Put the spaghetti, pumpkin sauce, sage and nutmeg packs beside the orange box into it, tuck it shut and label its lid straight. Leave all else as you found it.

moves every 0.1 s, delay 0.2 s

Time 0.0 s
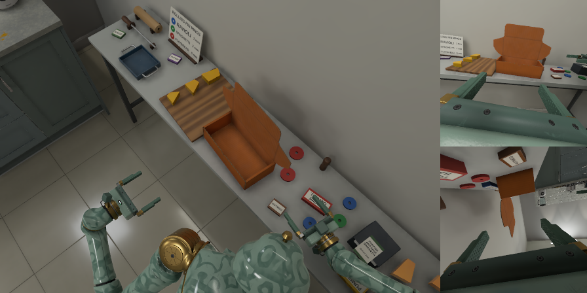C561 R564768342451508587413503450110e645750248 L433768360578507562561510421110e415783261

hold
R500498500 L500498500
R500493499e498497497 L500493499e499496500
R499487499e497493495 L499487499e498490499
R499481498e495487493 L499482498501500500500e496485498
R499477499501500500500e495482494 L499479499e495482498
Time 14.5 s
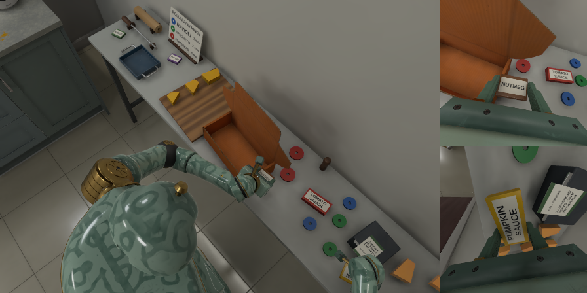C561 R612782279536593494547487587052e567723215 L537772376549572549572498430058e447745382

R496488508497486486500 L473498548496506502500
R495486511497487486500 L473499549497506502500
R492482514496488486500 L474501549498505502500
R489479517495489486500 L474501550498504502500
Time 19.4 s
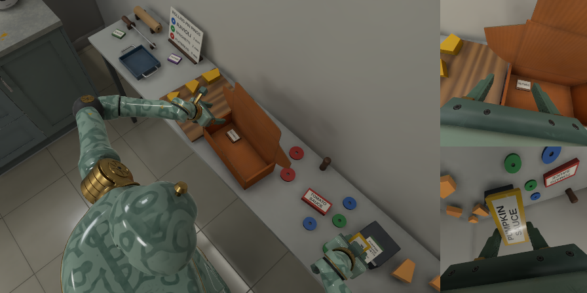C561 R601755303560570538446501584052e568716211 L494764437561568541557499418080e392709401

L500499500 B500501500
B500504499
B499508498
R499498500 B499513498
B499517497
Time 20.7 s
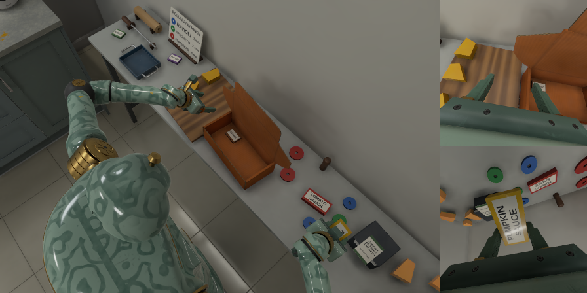C561 R587755315561571536448501586052e552716223 L484764452562568540555499416080e381709418

B496548491
B496550491
B496553491
B496555491
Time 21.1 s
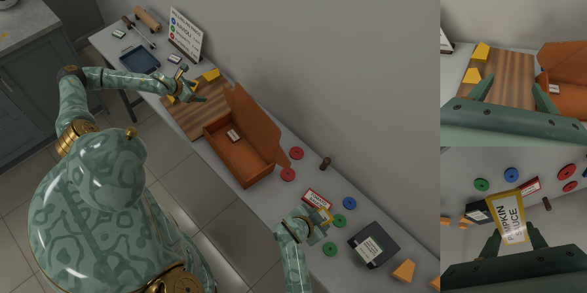C561 R575755326562570535450501587052e538716235 L475764465563568538553499415080e371709434

B496556490
B496556490
B496557489
B496557489
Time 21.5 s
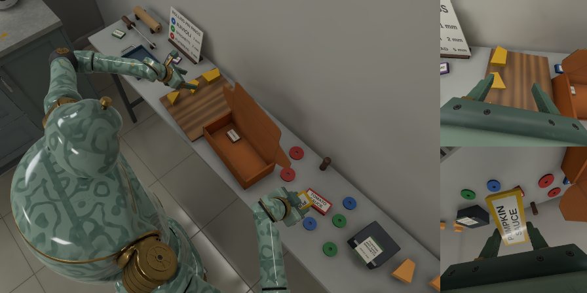C561 R560755340563570533453501588052e521716250 L464764481564568536550499414080e360709453

B496557490
B496557490
B496556490
B496554490
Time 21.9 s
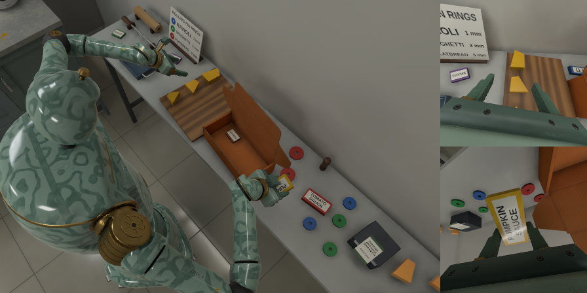C561 R546755354564570531455501590052e503716265 L454764499565568534548499412080e349709474

B496553491
B496552491
B496550491
B497546492
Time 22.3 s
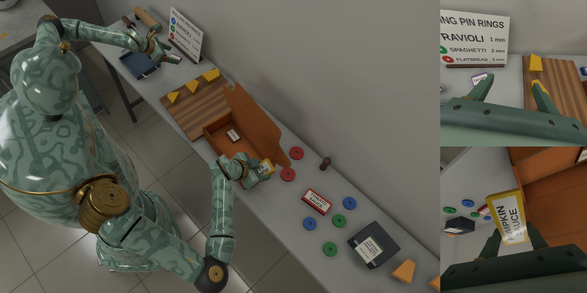C561 R532755368565570529458501591052e487716281 L445764516566568532545499411080e339709494

B497543492
B497541493
B497538493
R499499500 B497534494
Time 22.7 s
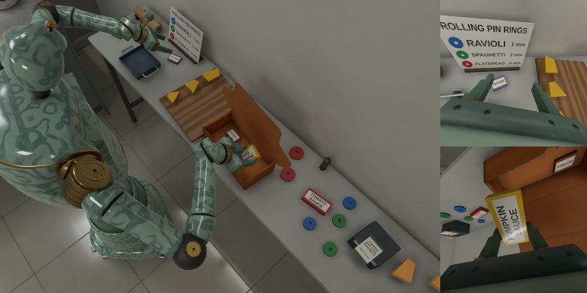C561 R521755381565570527460501592052e474716295 L437764531567568531543499410080e331709512

B497530494
B498527495
B499523496
B499518497
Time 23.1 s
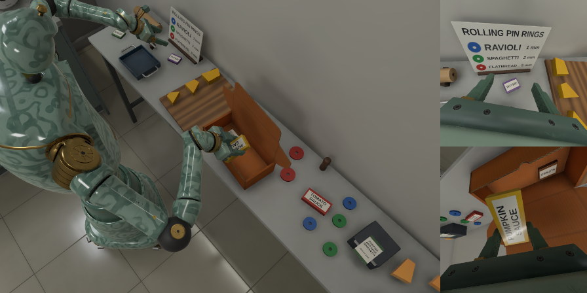C561 R512755391566570526462501593052e464716306 L432764542567568529541499409080e325709525

B499514498
B499510498
hold
hold
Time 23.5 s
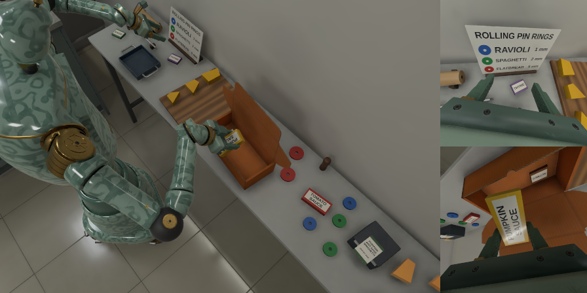C561 R508755397566571525463501593052e459716312 L429764548567568529540499408080e322709532

hold
hold
hold
hold
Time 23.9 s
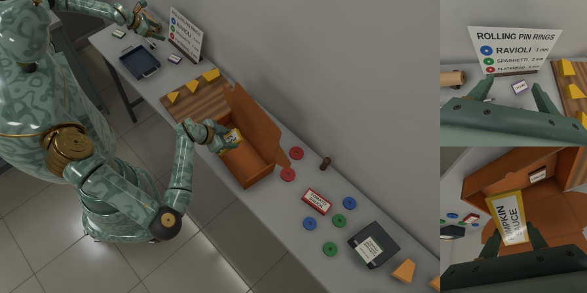C561 R508755397566571525463501593052e458716313 L429764549567568529540499408080e321709533

R502505504498497504500 L484502505499495500500
R505511509495495508500 L466504510499489501500
R507516513493493511500 L453507517499484501500
R508518515492492513500 L448510522500482500500
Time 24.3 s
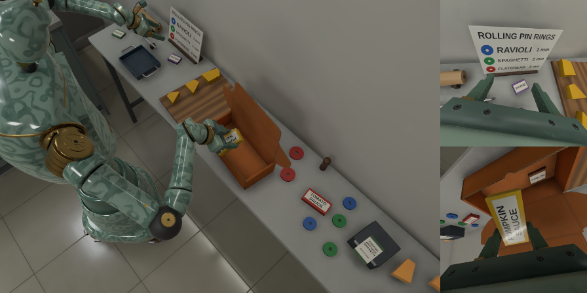C561 R508756398564572526462501592052e458716313 L426765550567568530542498409080e320708533

R508520515492491514500 L447514524501482500500
R508518515493491513500 L448516526502482500500
R506514512494493511500 L449517526503484499500
R504509509496495508500 L450519526504485498500
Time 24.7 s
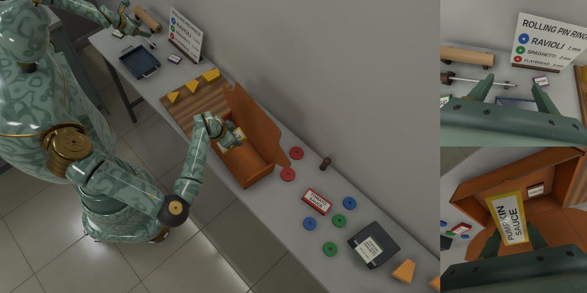C561 R512764404546585523451503587052e463717323 L406769558557569545563498422080e311697532

R501504504498497504500 L450520524504487498500
R500500501 L449521521504488498500
L448522518504490498500
L450521516503491497500
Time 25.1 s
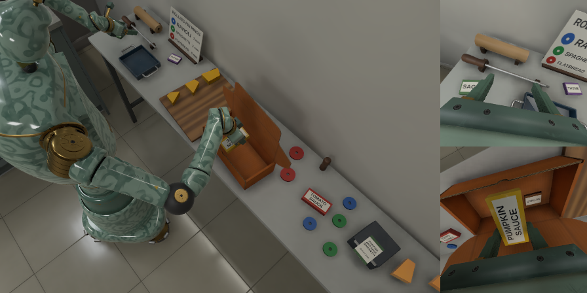C561 R514769408533592522444501583052e466717330 L385778570547566559578500437080e307692531

L459517512502493497500
L470513508501495498500
L483507504
L494502501
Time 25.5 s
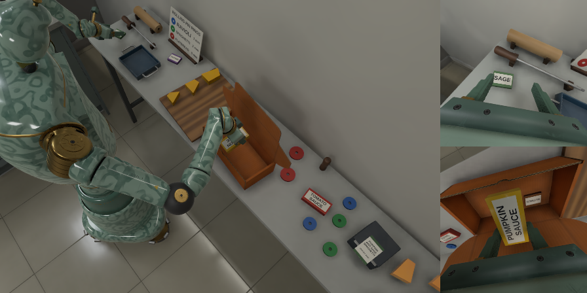C561 R514769408533592522444501583052e466717330 L365787577542562567585499448080e306691530

hold
hold
R502514501 L500504503
R504530503 L501509506501499500500
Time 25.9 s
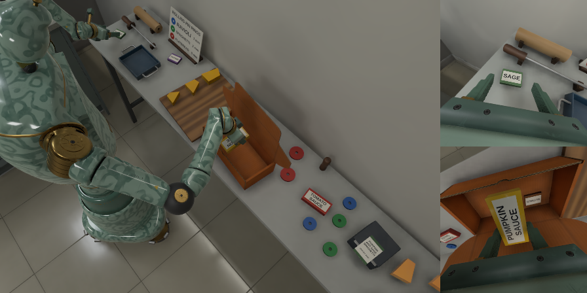C561 R514769408533592522444501583052e466717330 L361789578540561568586498450080e306692530

R505543504 L501513509
R505547505 L501514511500499500500
R504545504 L501514512
R503537503 L502512510
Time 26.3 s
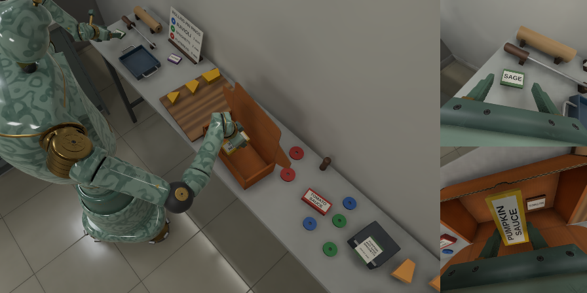C561 R515779409533592521444501583052e464722333 L361792580540561569587499451080e306696530

R503527503 L503510509
R503519503 L504508508
R503514502 L504506507
R502511501 L503505506
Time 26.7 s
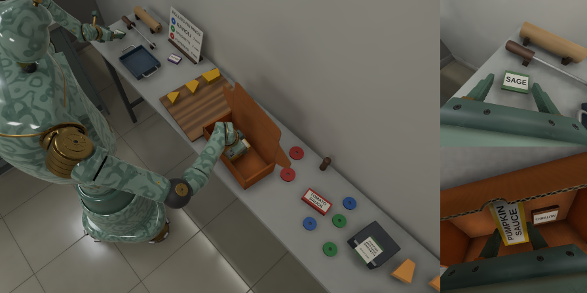C561 R517796410533592521444501583052e462729339 L362798585539561569587499451080e308702530

R501508500
R500504500
hold
R500502500500500499513 L500500500500500500475
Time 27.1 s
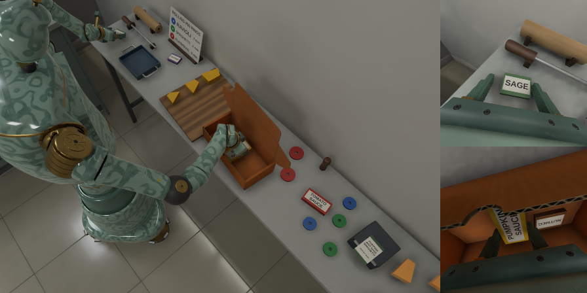C561 R518800411533592521444501583052e462730342 L363800588539561569587499451080e309705530

L500500500
hold
hold
hold
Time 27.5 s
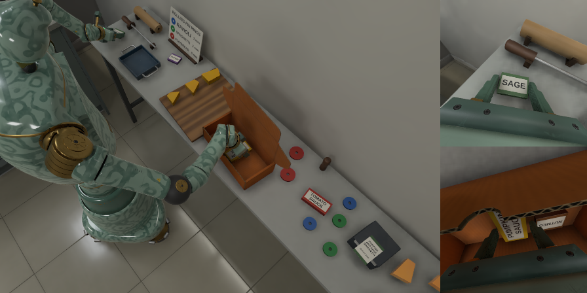C561 R518801411533592521444502583065e462731342 L363800588539561569587499451058e309705530

hold
R498484499 L499485498
R496468497 L499471495
R494454495 L506463488500500501500
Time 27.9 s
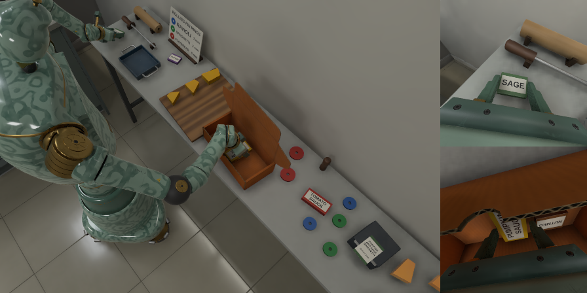C561 R518801411533592521444502583065e462731342 L363800588539561569587499451057e309705530

R491451494501501500493 L516464480499500502500
R490455496506506499500 L524466473498502502500
R488464498511510498493 L526470470497503502500
R487470498513512497500 L522475473496504502500
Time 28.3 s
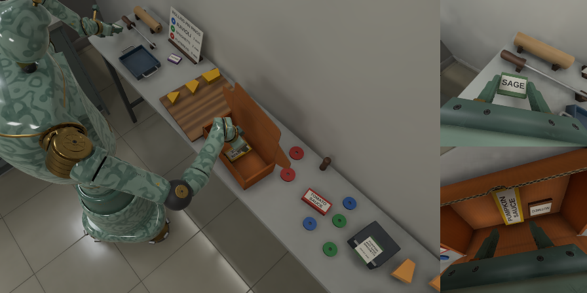C561 R516784409534592521444501583058e464724335 L366787582539562568587500451057e307693530

R488472498514512496492 L516481479497505501500
R488473499514512496500 L509490489
R488474500514512497497
R488474499514512497500 L500499500
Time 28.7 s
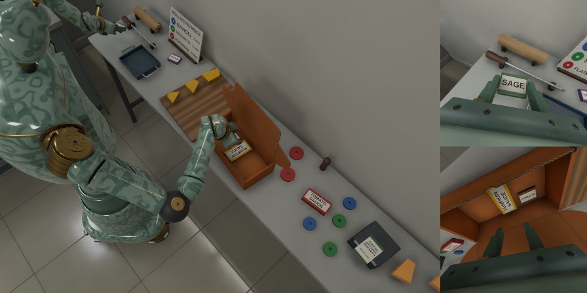C561 R511770409543585531458489590043e462721325 L375776571541566563584500446057e306685530

R489474498513512496500 L500499500499500500500
R491479498511510497500
R494484499508508498500
R497492500504504499500
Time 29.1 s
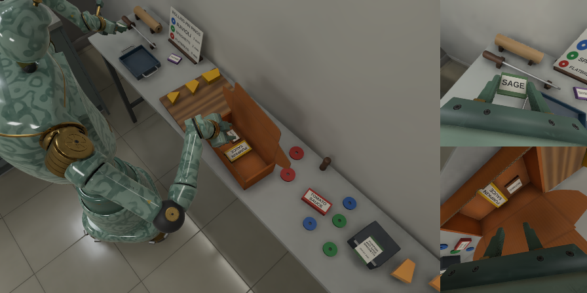C561 R506759408554575538474472592040e459721318 L376775570541566562584499445057e306685530

hold
hold
hold
B500498499
B501491497
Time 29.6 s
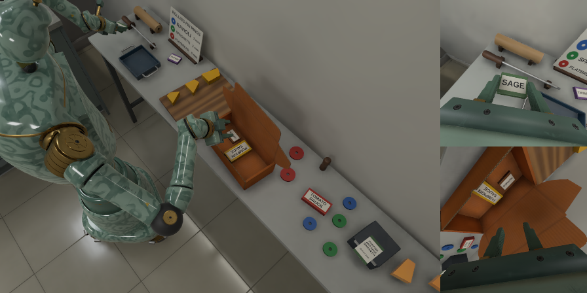C561 R505755408559571539480466592040e458721316 L376775570541566562584499445057e306685530

B503480493
B504469489
B505460485
B506452483
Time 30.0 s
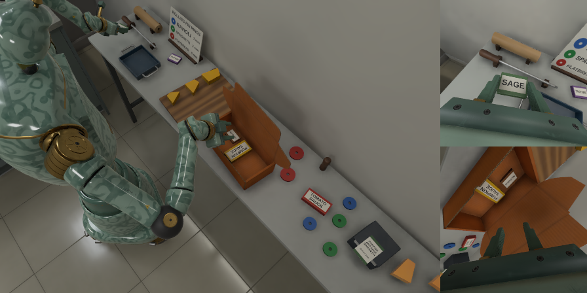C561 R506755405559571538480466592040e459721312 L379775567542567562583499444057e309685527

B507446481
B507442479
B507439478
B507438477
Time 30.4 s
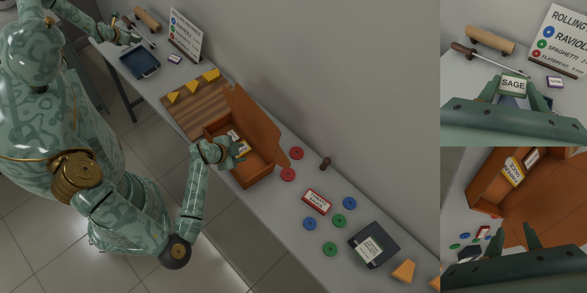C561 R518755380561571536485466593040e466721291 L399775549545567560580499440057e326685513

B508439478
R499499500 L499500500 B507441479
B507446481
B506453483
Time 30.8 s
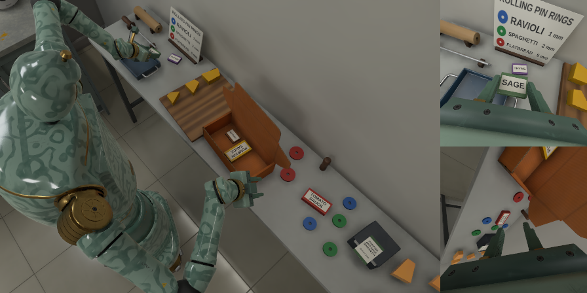C561 R531755348563571532491466594040e473721262 L424775524549566557576499435057e348685493

B505461486
B503470489
B502480492
B501491496
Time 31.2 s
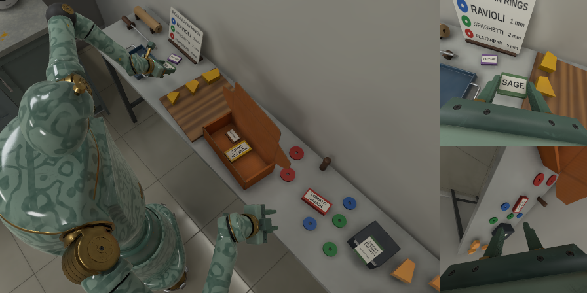C561 R540755321564571529496466594040e477721239 L441775503551566554573499432057e365685476

hold
hold
R499498502503503503500 L509499489
R499498501508506506500 L521497475499501501500
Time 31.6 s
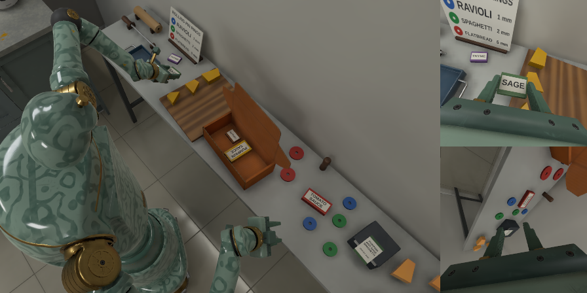C561 R541755314565571528497466594040e478721233 L446775498552566553572499430057e369685471

R500498502511508508500 L531497465
R499498505512510509500 L535497460498502501500
R498496506512511510500 L536497458498502502500
R498496505513511510500 L536497458498502502500
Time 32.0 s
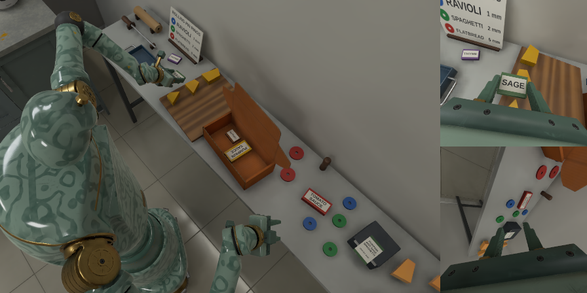C561 R541755315562573530507457590040e478721234 L453774489552567552571499430057e370690472

R499496505513510510500 L537497457498502501500
R499497505513510510500 L537496457498502501500
R498496505513510510500 L537496457497503502500
R498496505513510509500 L536497458497503502500
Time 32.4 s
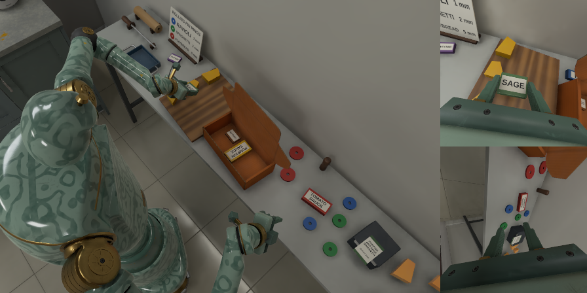C561 R540753318557575534527444578040e479722235 L468773472552570549570499428057e378708471

R499496505512510509500 L536497458498502502500
R499496505513511510500 L536497458498502502500
R499497505513511510500 L536497457497503502500
R498497505513510510500 L536497458497503502500
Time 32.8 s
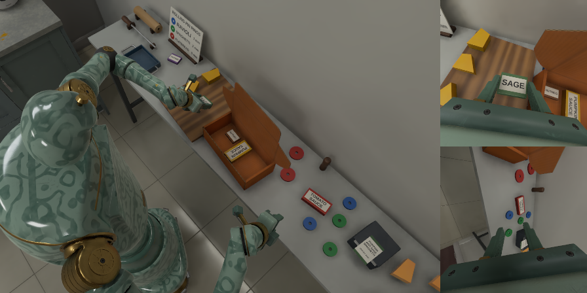C561 R540752320552575540546435561040e479722235 L483772454551573545568498426057e393725466

R498495505513510510500 L536497458498503502500
R499495505513510510500 L536498458498503502500
R499496506512510510500 L536498458498503502500
R499496506512510509500 L536498458497503502500
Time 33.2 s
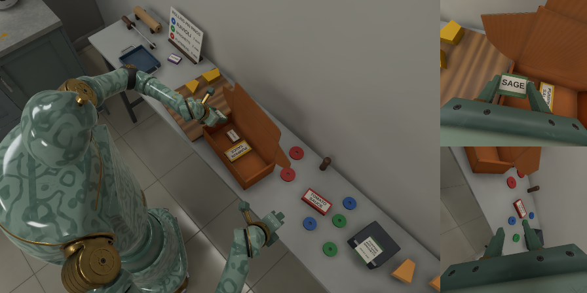C561 R540750323549574546564434539040e478723235 L498771436550577540565498424057e412736455

R499496504510508507500 L535499458497503502500
R499497503508506506500 L535500458498503502500
L536500458498503502500
R499499500501501501500 L535500460498503503500
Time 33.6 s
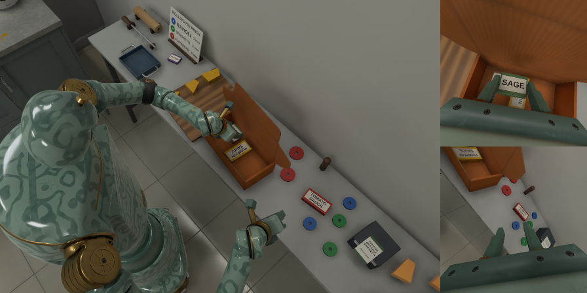C561 R539749325546572552576438518040e478724236 L513771418548581535562497421057e430740440

L528500467498503502500
L520500476499503501500
L510500488
hold
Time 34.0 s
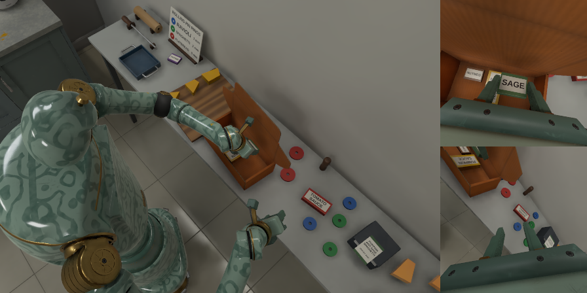C561 R539748325546571553579440513040e478724236 L527771401546583531559498419057e444737425

R500500501
hold
L500502501
L502514501
